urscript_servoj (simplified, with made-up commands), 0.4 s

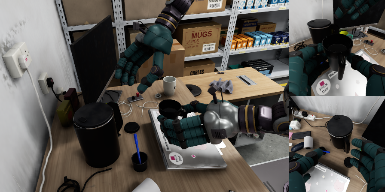R joints 14 40 0 98 63 13 -10, 895 -256 303, 61 32 -73, 38 -92 -9, 93, tips 0 -62 232, 37 59 234, 0 59 235, -37 60 234. L joints -15 66 -16 115 -31 -64 86, 788 -108 201, 72 -60 -35, -64 -77 0, 57, tips 0 45 231, 37 -40 234, 0 -41 234, -37 -38 234. Torso joints 183. Camera 987 419 682, -16 -82 -55, -98 22 -4
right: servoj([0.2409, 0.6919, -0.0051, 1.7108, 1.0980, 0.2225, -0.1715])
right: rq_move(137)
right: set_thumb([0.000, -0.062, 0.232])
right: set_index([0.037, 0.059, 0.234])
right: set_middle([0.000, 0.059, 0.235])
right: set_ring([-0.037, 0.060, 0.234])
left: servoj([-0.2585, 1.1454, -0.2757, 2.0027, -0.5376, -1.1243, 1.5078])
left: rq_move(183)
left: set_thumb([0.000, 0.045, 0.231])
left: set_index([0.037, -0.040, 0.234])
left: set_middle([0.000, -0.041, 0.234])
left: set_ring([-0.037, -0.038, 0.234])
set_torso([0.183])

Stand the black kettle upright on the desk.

right: servoj([-0.1194, 0.6960, -0.3783, 1.6818, 0.8116, 0.3336, 0.3334])
right: rq_move(136)
right: set_middle([0.000, 0.060, 0.235])
left: servoj([-0.2598, 1.1430, -0.2758, 2.0050, -0.5364, -1.1231, 1.5077])
left: rq_move(201)
left: set_thumb([0.000, 0.007, 0.217])
left: set_index([0.037, -0.023, 0.229])
left: set_middle([0.000, -0.020, 0.228])
left: set_ring([-0.037, -0.019, 0.228])
